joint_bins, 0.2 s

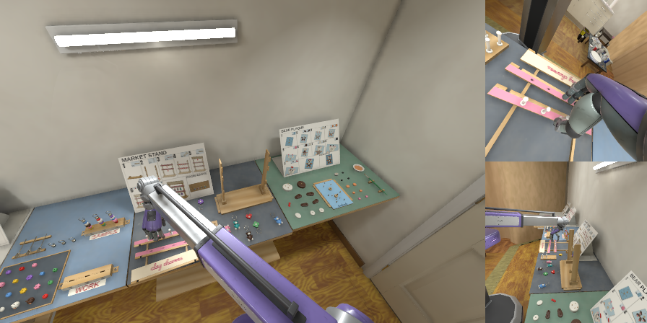R joints -49 83 283 20 -106 -138, 477 544 72, 10 1 -99, -98 -15 -10, 42, tips 15 19 122, 21 76 123, 4 76 123, -12 76 119, -28 79 107. Torso joints 689. Base. Camera 63 175 877, 74 2 -67, 2 -100 0

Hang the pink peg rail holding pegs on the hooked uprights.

127 126 140 125 116 108 116 128 128 128 128 128 128 128 128 128 128 128 128 128 128 128 128 128 128 128
